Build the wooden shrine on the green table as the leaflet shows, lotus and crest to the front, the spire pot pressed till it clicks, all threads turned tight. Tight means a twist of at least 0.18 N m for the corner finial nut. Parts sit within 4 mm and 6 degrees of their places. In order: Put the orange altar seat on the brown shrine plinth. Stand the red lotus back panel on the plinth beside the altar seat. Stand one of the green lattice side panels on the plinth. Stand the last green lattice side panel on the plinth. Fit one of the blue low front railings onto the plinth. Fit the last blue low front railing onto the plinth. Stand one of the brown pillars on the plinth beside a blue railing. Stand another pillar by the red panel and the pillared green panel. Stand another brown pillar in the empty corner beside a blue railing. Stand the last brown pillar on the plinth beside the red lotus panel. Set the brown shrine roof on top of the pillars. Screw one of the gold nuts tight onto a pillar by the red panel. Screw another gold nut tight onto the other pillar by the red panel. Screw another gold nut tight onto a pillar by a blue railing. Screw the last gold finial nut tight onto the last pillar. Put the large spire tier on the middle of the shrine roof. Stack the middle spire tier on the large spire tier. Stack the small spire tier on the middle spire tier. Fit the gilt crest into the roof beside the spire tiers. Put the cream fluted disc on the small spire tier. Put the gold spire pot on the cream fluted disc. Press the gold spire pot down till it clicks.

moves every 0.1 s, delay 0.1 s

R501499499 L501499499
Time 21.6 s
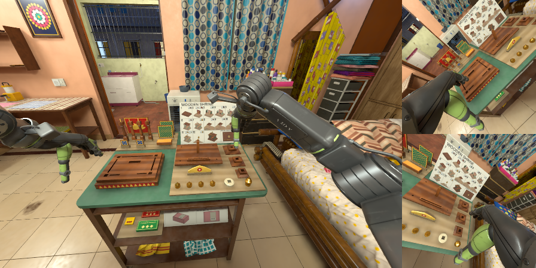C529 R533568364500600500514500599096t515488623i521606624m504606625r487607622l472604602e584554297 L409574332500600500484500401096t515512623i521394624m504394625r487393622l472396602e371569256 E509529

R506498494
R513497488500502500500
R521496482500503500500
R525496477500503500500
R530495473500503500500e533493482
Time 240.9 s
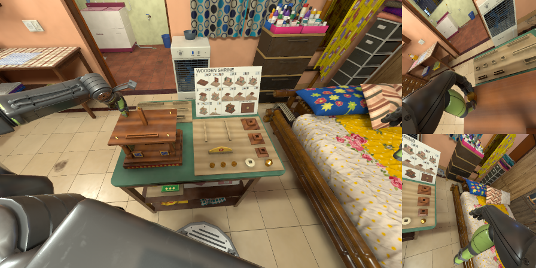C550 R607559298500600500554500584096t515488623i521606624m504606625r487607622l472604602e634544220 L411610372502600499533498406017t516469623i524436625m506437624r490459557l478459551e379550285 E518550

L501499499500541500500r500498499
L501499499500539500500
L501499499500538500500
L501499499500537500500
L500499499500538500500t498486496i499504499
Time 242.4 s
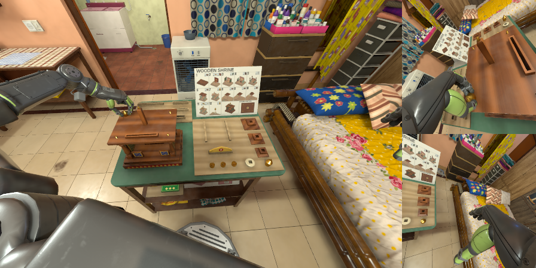C550 R607559298500600500554500584096t515488623i521606624m504606625r487607622l472604602e634544220 L410610372502600500412502453016t518469623i523439624m506437624r490457556l478458551e382550290 E518550

L499499499500535501500
L499499499500533500500
L500499499500521500500
Lt491484494m500511496
hold
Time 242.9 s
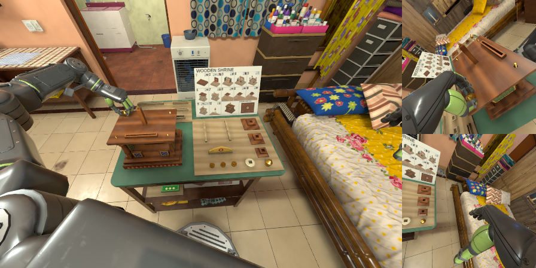C550 R607559298500600500554500584096t515488623i521606624m504606625r487607622l472604602e634544220 L410610372503600501400503498015t520467623i524438624m506436625r490457556l478458551e391551302 E518550

hold
Lt489484494i499504499
hold
L501499499499511501500t488484494
L501499499500526501500e526500526
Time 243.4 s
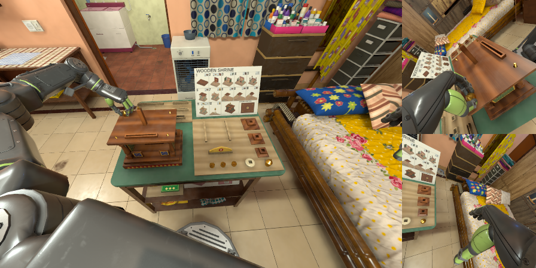C550 R607559298500600500554500584096t515488623i521606624m504606625r487607622l472604602e634544220 L410610372502600501400502500015t520467623i524438624m506436625r490457556l478458551e391551303 E518550

L501499500500534500500
L501499500500536500500i500504499m501509496
L503499500500526500500t492486494i499503499m500510495
L504499500500512501500
Lt502483494i499504499m499510497
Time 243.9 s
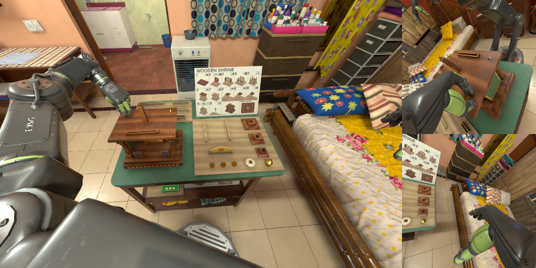C550 R607559298500600500554500584096t515488623i521606624m504606625r487607622l472604602e634544220 L409610372502600501412501548010t515465623i523443623m507438624r490457556l478458551e407553316 E518550

hold
hold
Lt498489496i500502500m499509497
Lt497496499i500501500m499505498r500500501l500500501
Lt496509502i501493501m500495500r500502504l500500503
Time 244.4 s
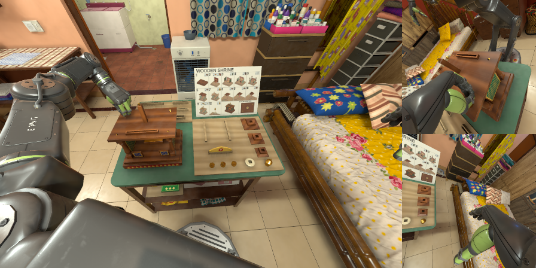C550 R607559298500600500554500584096t515488623i521606624m504606625r487607622l472604602e634544220 L410610372501600500413501549000t520455620i522444623m506443624r490457556l478458551e407553317 E518550

Lt495522504i501485502m500486501r500502508l501502507
Lt495526505i501484502m500484502r500502508l501502505
Lt492529505i501486502l500501503
Lt492522502i500491501r500501503l500500502
Lt497508500i500498500m500498500
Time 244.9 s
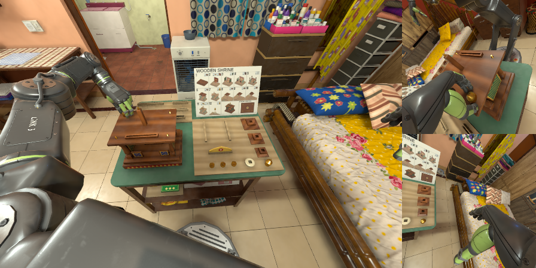C550 R607559298500600500554500584096t515488623i521606624m504606625r487607622l472604602e634544220 L410610372501600501413501549040t515481625i524426626m506427625r490460565l478460557e408553317 E518550

Lt500498500l500500502
hold
Lt501495500i500501500
Ll501501501
hold
hold
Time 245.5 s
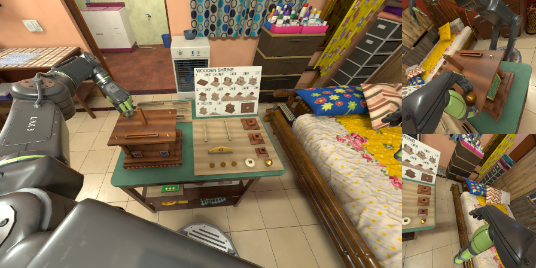C550 R607559298500600500554500584096t515488623i521606624m504606625r487607622l472604602e634544220 L410610372501600501413501549041t514481625i524425625m506425625r490460566l479461560e407553317 E518550

hold
hold
Lt501500500
Lt500507500i500492500m500493500
hold
Li500494500m500494500
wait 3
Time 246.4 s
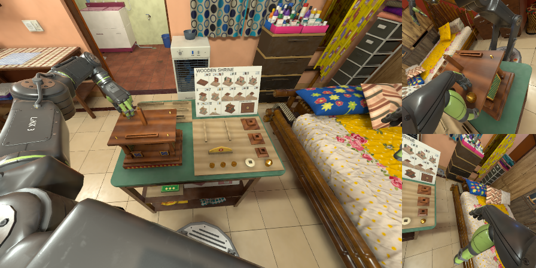C550 R607559298500600500554500584096t515488623i521606624m504606625r487607622l472604602e634544220 L410610372501600501413501549054t514488625i524418626m506418625r490460566l479461560e407553317 E518550

L500495498500496500500
L500490498500489500500
L500486498500482500500
L500484498500478500500
L500482498500477499500e476490477
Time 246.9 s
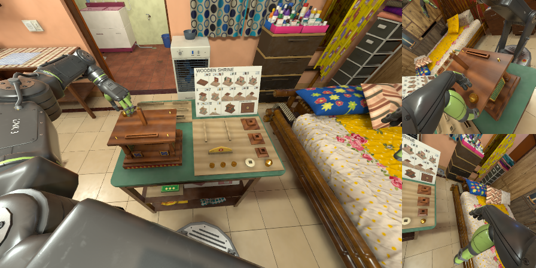C550 R606559298500600500554500584096t515488623i521606624m504606625r487607622l472604602e634544219 L410607372501600500407501536055t514488625i524418626m506418625r490460566l479461560e402550313 E518550

L500482499501476499500e477488478
L501483499500476500500e479492478
L504483499500476500500
L514486500501478500500
L527491501501481500500
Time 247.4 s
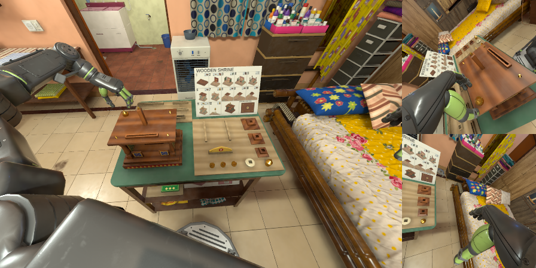C550 R607559298500600500554500584096t515488623i521606624m504606625r487607622l472604602e634544220 L411598372502600500400501492055t514488625i524418626m506418625r490460566l479461560e390546301 E518550

L539497502500485500500
L547501503500489500500
L552504503501491500500
L554505503501491499500e508494510
L554505502501491499500
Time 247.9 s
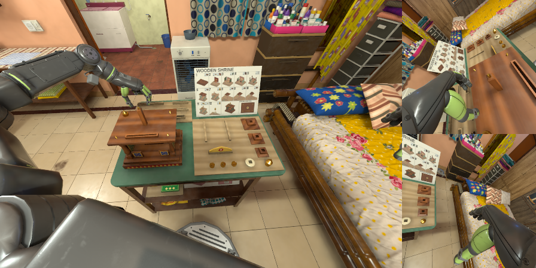C550 R607559298500600500554500584096t515488623i521606624m504606625r487607622l472604602e634544220 L434598374501600500406501465055t514488625i524418626m506418625r490460566l479461560e387546298 E518550

L554504500501491499500
L553505496501490500500
L552505492501490500500e514489513
L552504487501490499500
L550504482500490499500
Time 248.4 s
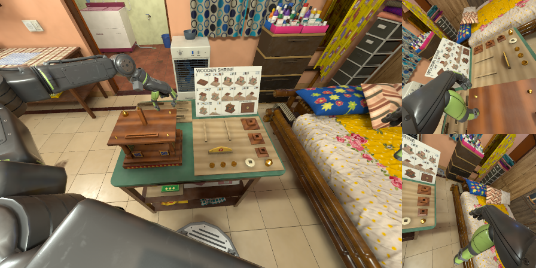C550 R607559298500600500554500584096t515488623i521606624m504606625r487607622l472604602e634544220 L463601374501600500414501449055t514488625i524418626m506418625r490460566l479461560e394541305 E518550

L548506477500490499500
L546506473501489499500e517493513
L544505469501489499500e518493513
L540505466500490499500e520491513
L538505463500490499500
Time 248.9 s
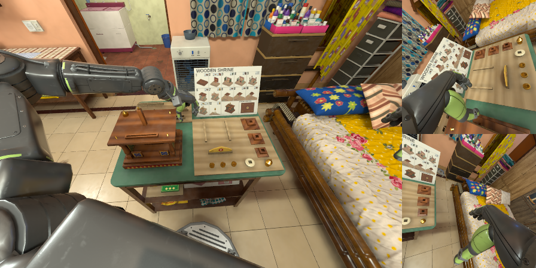C550 R606559298500600500554500584096t515488623i521606624m504606625r487607622l472604602e634544220 L488605360502600501425502434055t514488625i524418626m506418625r490460566l479461560e402536311 E518550

L537505461500490499500
L536507461500489499500
L534512463500487499500
L530520467500483499500e544511522
L525529473500479498500e548518521
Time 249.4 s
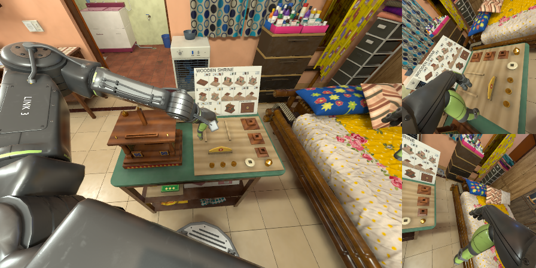C550 R606559298500600500554500584096t515488623i521606624m504606625r487607622l472604602e633544220 L508610340502600500440501420055t514488625i524418626m506418625r490460566l479461560e417536321 E518550

L519536480500477498500e549526518
L511539489500476499500e543533513
L505541495500476499500e536534509
Re500502502 L502542498500477499500e531535504
L500538499500479499500e526534501
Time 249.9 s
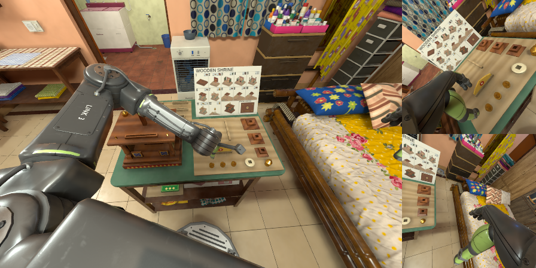C550 R606560298500600500554500584096t515488623i521606624m504606625r487607622l472604602e633544220 L515631333502600501478501402055t514488625i524418626m506418625r490460566l479461560e440550329 E518550

L500535499500481499500e522532499
L500526500500484499500e517524498
L499520500500488500500e512517498
L499512500500493500500
L499506500500497500500
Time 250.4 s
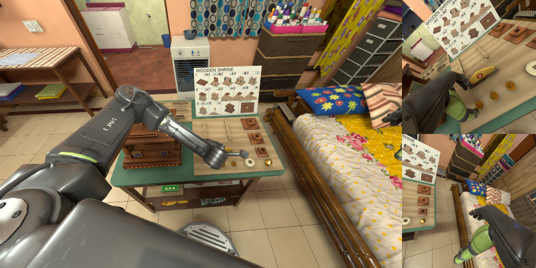C550 R606559298500600500554500584096t515488623i521606624m504606625r487607622l472604602e633545220 L515646333502600501508501400055t514488625i524418626m506418625r490460566l479461560e450565329 E518550

L499502500
L499500499
hold
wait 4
L498499500
hold
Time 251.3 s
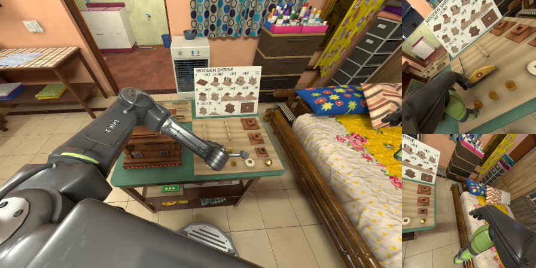C550 R606559298500600500554500584096t515488623i521606624m504606625r487607622l472604602e633545220 L515648333502600501509501400055t514488625i524418626m506418625r490460566l479461560e451566328 E518550

hold
L498499499
L495497496499499500500
L493496493498499501500
L494501494
L497507497499500501500
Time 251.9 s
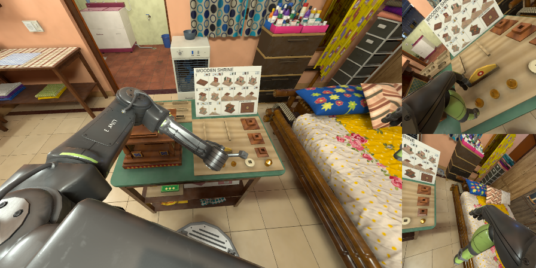C550 R606559298500600500554500584096t515488623i521606624m504606625r487607622l472604602e633545220 L514647332502600500510500401055t514488625i524418626m506418625r490460566l479461560e450566329 E518550

L498507499
hold
hold
hold
L500506499t501486500i500512500m500512500
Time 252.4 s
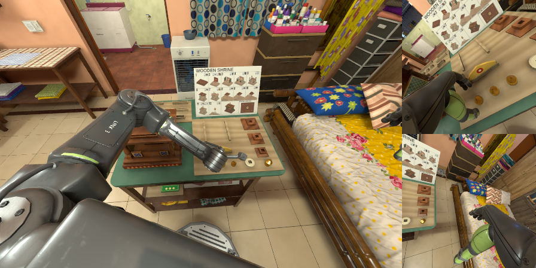C550 R606559298500600500554500584096t515488623i521606624m504606625r487607622l472604602e633545220 L513650331500600498510498401055t514488625i524418626m506418625r490460566l479461560e450567328 E518550

L500513499500501500500
L500517498t500486500i500512500m500512500e506509498
L499516499t500489500i500512500m500512500e506508498
L499514499t500491498i499506499m500505499r500499499l500500499
L499511499t500496500i500505500m500504500r500499500l500499500
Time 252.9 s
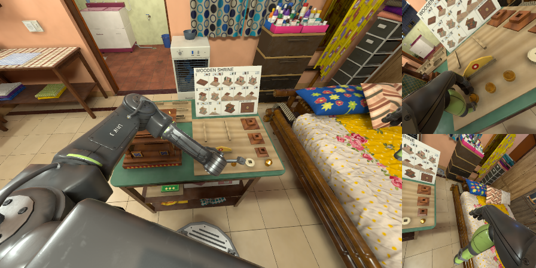C550 R606559298500600500554500584096t515488623i521606624m504606625r487607622l472604602e633545220 L513657331500600498509498400020t515470625i524435626m506435626r490460566l479461560e452571328 E518550

L499507499t501493498i500504499m500504499r500500499l500500499
Lt501491498i500505499m500505499r500500499l500500499
Lt501489497i499506498m500506498r500500498l500500498
Lt501488497i499506499m500506498r500500498l500500498
L499498499500499500500t501487496i499507498r500500497l500499498
L498491500500493500500t501486495m500507497l500499498
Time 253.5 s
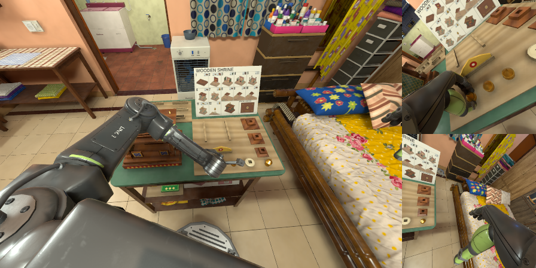C550 R606559298500600500554500584096t515488623i521606624m504606625r487607622l472604602e633545221 L513659331500600498510498400018t515470625i524437625m506436625r490460564l479461558e452573327 E518550

L499482500500486500500t501485495i499508498r500499498l500499498
L499473500501479500500t501484495m499509497r500499498l500500498e510493501
L499468501501475500500t501483495i498508498e511493501
L496463504500472500500t502482494i498508497m499510496r499499498l500500498e507490502
L492461507500470500500t502481494i498509497
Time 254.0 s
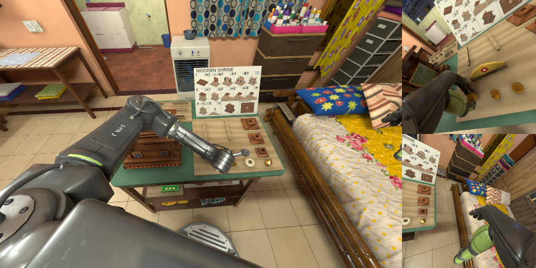C550 R606559298500600500554500584096t515488623i521606624m504606625r487607622l472604602e633545220 L513651331500600499533499406017t515469624i524438626m506436626r490459561l478460555e456571327 E518550

L485459512500470500500t502480494r500499498l500499499e500480504
L479460517500472501500t503479493i498510497m500511496l500499499e496465506
L472462523500475501500t503478492m500511495r500499498e490454506
Re500499499 L467466527500479501500t503477492i498511496m500512495l500500499e485452503
L464468530500482501500r500499498e480458500
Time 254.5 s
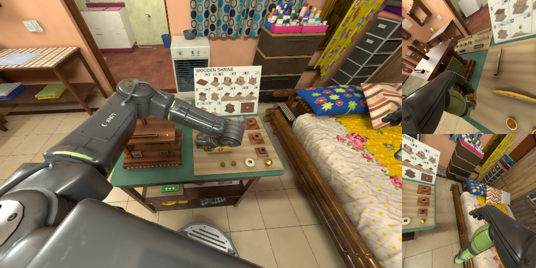C550 R606559298500600500554500584096t515488623i521606624m504606625r487607622l472604602e633544221 L505629338500600499578499438017t515469624i524438626m506436626r490458558l478459553e454557329 E518550

L463469531500484500500t502478492l501499499e476473499
L463473530500485501500t502479493i499510497e475478497
L463473531501486501500m499511495e478474495
L463473530500486501500e480482495
L464470530500485500500i498509497l500500499e480487495
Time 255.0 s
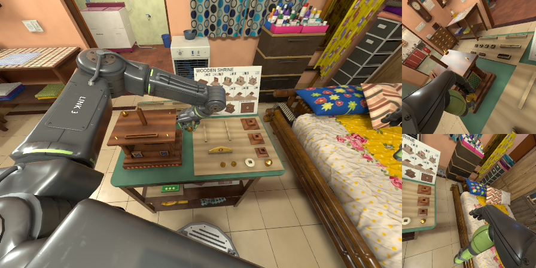C550 R606559298500600500554500584096t515488623i521606624m504606625r487607622l472604602e633544220 L486614355500600499593500464017t515469624i524438625m506437626r490457556l479458551e442540328 E518550

L463472530500485500500t502480494e485490496
L463473530501485501500e489490496
L464474529501484501500e496486496
L468478526500482501500e502491498
L478489518501477501500t502482494i499508497m500509496e511500502
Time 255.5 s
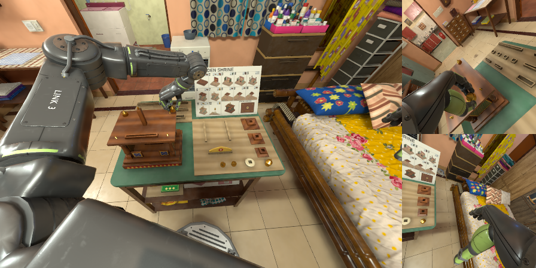C550 R606559298500600500554500584096t515488623i521606624m504606625r487607622l472604602e633544220 L467600371500600498600500491017t515469625i524438625m505437625r490457556l478458551e434533326 E518550

L488502508501472501500t501483494
L495510502501471500500t501483495i499507498
L499512500501472500500
L500511499501474501500t502480493i498509497m500510496
L499509498501478501500
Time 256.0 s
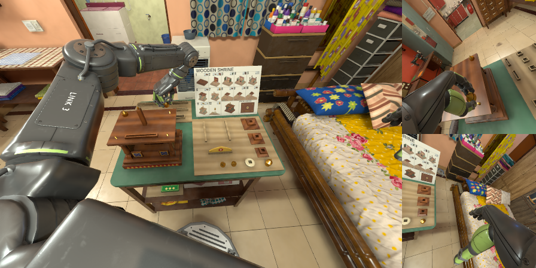C550 R606559297500600500554500584096t515488623i521606624m504606625r487607622l472604602e633544220 L461601376500600498592501539017t515469625i524438625m505437625r490457556l478458551e441538328 E518550

L499507498501483500500t502481494
L499505499501488499500
L499503499500493500500
L499501499500497500500
hold
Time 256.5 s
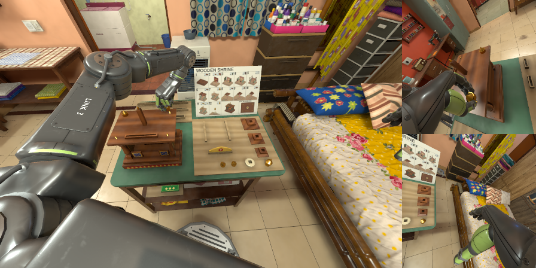C550 R606559297500600500554500584096t515488623i521606624m504606625r487607622l472604602e633544220 L461605376499600499577502564017t515469624i524438625m506437625r490457556l478458551e445544329 E518550

hold
hold
L501501499500500498500e503499500
L504505499500500497500e504501500
L503507499e504503500
L501507499
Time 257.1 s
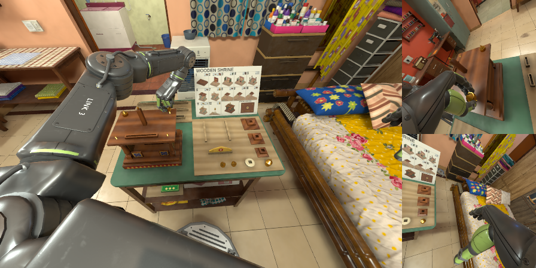C550 R606559297500600500554500584096t515488623i521606624m504606625r487607622l472604602e633544220 L462606376502600499576500565017t515469624i524438625m506437625r490457556l478458551e446544329 E518550

L500507499
L500507499
L499504499
L499500499501500499500
hold
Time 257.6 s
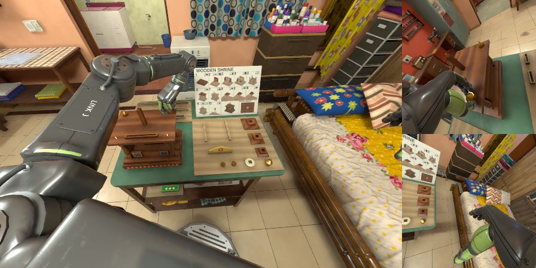C550 R606559297500600500554500584096t515488623i521606624m504606625r487607622l472604602e633544220 L463610376502600499576500565017t515469624i524439625m506437625r490457556l478458551e447545329 E518550

hold
L499500500500523500500
L500501499500547500500
L500501498500557500500e471479494
L500500498500557500500t501480493
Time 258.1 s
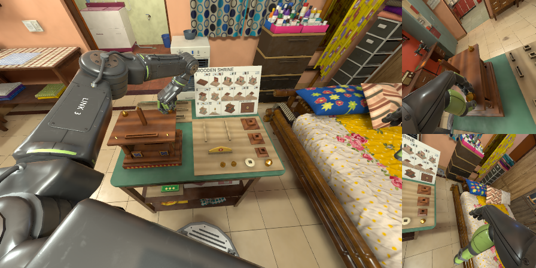C550 R606559298500600500554500584096t515488623i521606624m504606625r487607622l472604602e633544220 L463610376502600499593498536017t515469624i524438625m506437625r490457556l478458551e441542328 E518550

L500501499500558500500
L500501499500557500500e462487487
L500501498500556500500m500511496e456496484
L500501497500557500500t501479493i498510497
L499501498500557499500
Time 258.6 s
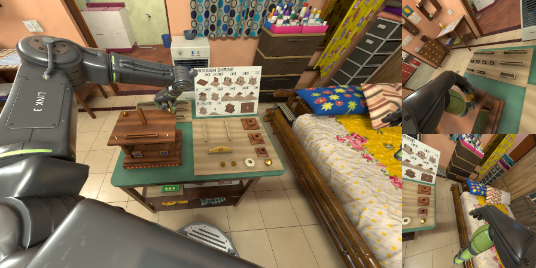C550 R606559298500600500554500584096t515488623i521606624m504606625r487607622l472604602e633544220 L463610376501600499577498437016t515469624i524438625m506437625r490457556l478458551e421534322 E518550

L499501498500556499500m500511495
L499501497500553500500
L499501498500549500500t501481494i499509497
L499501498500543499500e480505484
L498501498500537499500t501480493
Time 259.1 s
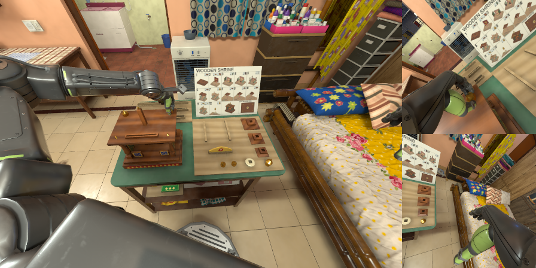C550 R607559298500600500554500584096t515488623i521606624m504606625r487607622l472604602e634544220 L463609376501600499488499401016t515469624i523438625m506437625r490457556l478458551e399539310 E518550

L498501498499534500500
L498501499499532500500
L498501500500532499500e496519500
L498501500500532499500t502479493i498510497e498525502
L498501499499532500500
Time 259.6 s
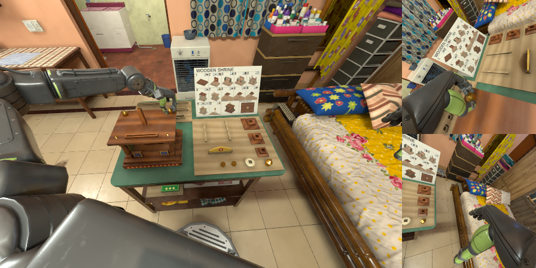C550 R606559298500600500554500584096t515488623i521606624m504606625r487607622l472604602e634544220 L463609376501600500431501428016t515469624i524439625m506437625r490457556l478458551e394543306 E518550

L499501499499535500500
L499500499499539499500
L498500499499542499500
L498501500499547500500
L499501500499553500500
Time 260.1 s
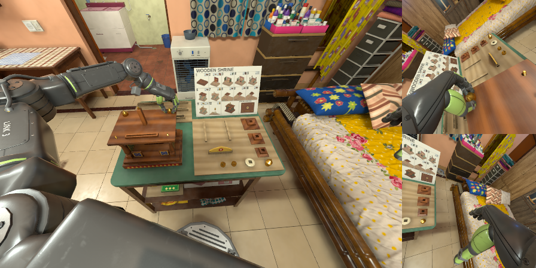C550 R607559298500600500554500584096t515488623i521606624m504606625r487607622l472604602e634544220 L462609376502600501401502487016t515469624i524439625m506437625r490457556l478458551e401551312 E518550

L499501500499557500500e560506533
L499500500499557501500t501480493i498509497m500510496
L499500500499556501500
L500501499499553501500
L500500498499536501500
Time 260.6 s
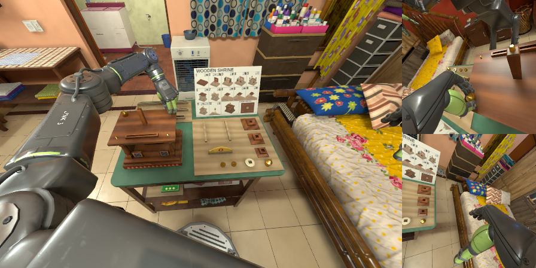C550 R606560298500600500554500584096t515488623i521606624m504606625r487607622l472604602e634544220 L462610377503600501437501577017t515469624i523439625m506437625r490457556l478458551e431554327 E518550

L500500498499516501500t501479493i499510497m500511496
hold
hold
hold
Lt500486496i499507498m500508497
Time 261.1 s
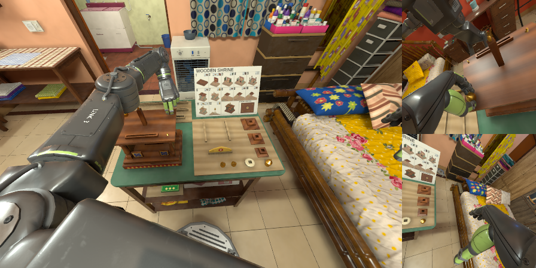C550 R606559297500600500554500584096t515488623i521606624m504606625r487607622l472604602e633544220 L462610377503600500465501594016t515469624i524439625m507437625r490457556l478458551e445555330 E518550

L499500498500498500500t500496499i500502499m500502499
L499500498500497500500t500501500i500499500m500499500
L499500498500493500500t500503500i500496500m500497500
L499499498500476500500t500505500i500494500m500495500e468495497
L499497498500456500500t500510500i500489500m500490500r500500503l500501501
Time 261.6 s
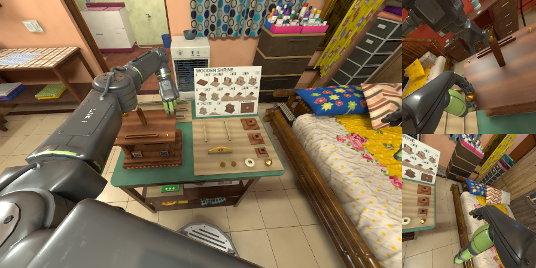C550 R606559298500600500554500584096t515488623i521606624m504606625r487607622l472604602e633544220 L462610377502600500463501593020t515471625i524437625m507435625r490457556l478458551e443555329 E518550

L498496497499447499500t500508500i499490500m500492500r500502506l501502505
L499496498500444499500t500504500i499495500m499497500r500501504l500502504e434495477
L499497498500444499500r500502506l500502506e440493471
L500496498500444499500i500501500r500502503l500501504
L501497499500448498500i500501500r500502503l501500504e459492472
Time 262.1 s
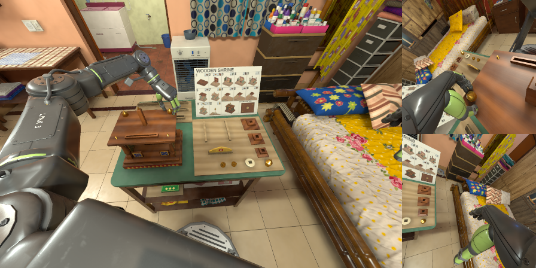C550 R606559297500600500554500584096t515488623i521606624m504606625r487607622l472604602e634544219 L462609377501600500403501526038t515480625i524426625m506427625r490458562l478460555e411552319 E518550

L501498499501451499500r500500502
L501498499501456499500l500500501e478485480
L501498499501462499500
L500498499500466499500
L500498499500467500500
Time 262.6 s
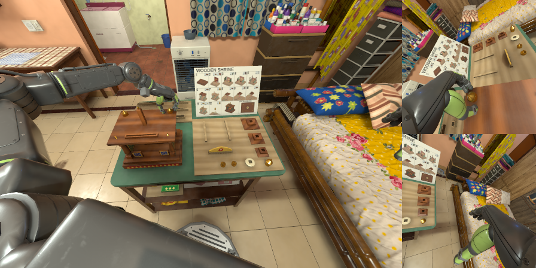C550 R607559298500600500554500584096t515488623i521606624m504606625r487607622l472604602e634544220 L462608377501600500413501450037t515479625i524427625m506427625r490460565l479461559e396545307 E518550

L500499499500467500500
L501499499500467500500e500503501
L500499499500466500500
L499499500501461500500
L500498500501456500500
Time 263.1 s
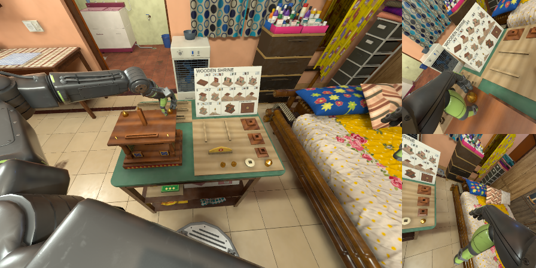C550 R606560298500600500554500584096t515488623i521606624m504606625r487607622l472604602e634544220 L462609376501600498463499407037t515479625i524427625m506427625r490460566l478461559e395544307 E518550

L501498500501452500500
L501499500500448500500e534493525
L500499500500446500500
L499498500500444501500e545497526
L499499499499444501500
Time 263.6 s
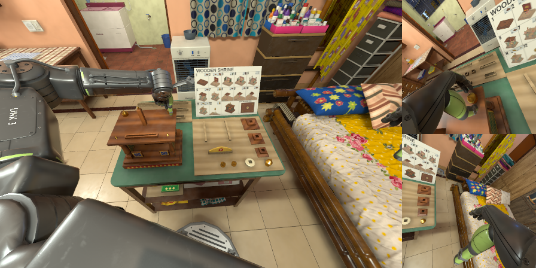C550 R607559298500600500554500584096t515488623i521606624m504606625r487607622l472604602e634544220 L462609376502600499549498413037t515479625i524427625m506427625r490460566l478461559e409542317 E518550

L499500499499444500500e546503520
L499501498499445500500
L499501498499446501500e544503513
L500501498499460501500e535497508
L500499499500481500500
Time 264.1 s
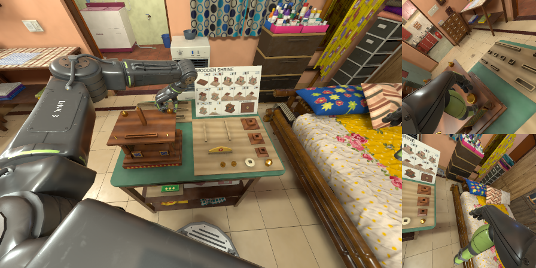C550 R606559298500600500554500584096t515488623i521606624m504606625r487607622l472604602e633544220 L462610376502600498600498496037t515479625i524427625m506427625r490460566l478461559e431544327 E518550

L499499499
hold
Lt500498500i500501500m500501500
Lt500489500i500511500m500511500
Lt501492498i500503499m500503499
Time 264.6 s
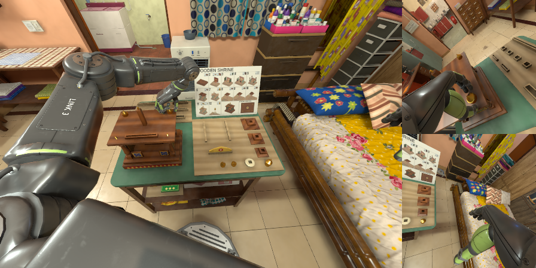C550 R606559297500600500554500584096t515488623i521606624m504606625r487607622l472604602e633544220 L462610376502600498599498513037t515479625i524427625m506427625r490460566l478461559e435543328 E518550

Lt500495500i500505500m500504500
Lt500498500i500502500m500501500
Lt501488498i499507499m500507499r500500499l501500499
Lt502479493i499511497m500511496r500500497l501500497
L498499499t502476491i499511496m500511495
